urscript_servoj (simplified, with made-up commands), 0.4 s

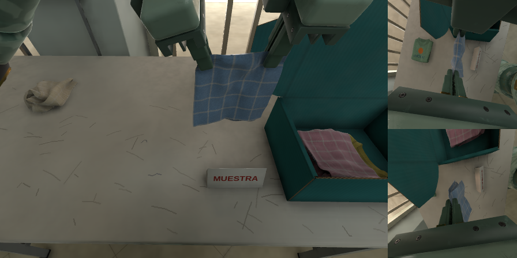R joints 146 35 -95 114 -104 107 133, 473 -117 276, 31 3 -95, -95 -1 -31, 3. L joints 109 14 -55 109 133 -131 46, 468 -16 275, 29 -34 -89, -95 1 -31, 3. Torso joints 188. Base. Head 0 50. Camera 214 0 415, 64 0 -77, 0 -100 0
right: servoj([2.5421, 0.6189, -1.6535, 1.9842, -1.8225, 1.8735, 2.3170])
right: rq_move(248)
left: servoj([1.9060, 0.2446, -0.9557, 1.9005, 2.3292, -2.2920, 0.8103])
left: rq_move(248)
set_torso([0.188])
set_base([0.000, 0.000, 0.0000])
set_head([0.0004, 0.8716])

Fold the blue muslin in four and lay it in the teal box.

right: servoj([2.5428, 0.6189, -1.6526, 1.9854, -1.8223, 1.8738, 2.3189])
right: rq_move(255)
left: servoj([1.9069, 0.2453, -0.9558, 1.9020, 2.3302, -2.2918, 0.8110])
left: rq_move(254)
set_base([-0.001, -0.110, -0.0001])
set_head([0.0013, 0.8687])
